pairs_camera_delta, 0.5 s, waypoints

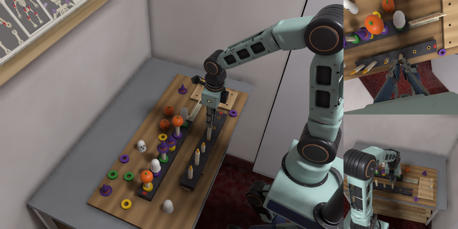R 149 27 1180, 1 68 73, 43 -66 62, 9. Base. Camera 1035, -1 -68 -73

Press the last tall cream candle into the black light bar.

position x=+1 y=+7 z=+8 rotation rx=+0.2 ry=-0.1 rz=+0.1 grip=-9 | base forward=+0 left=+0 turn_left=+0.0
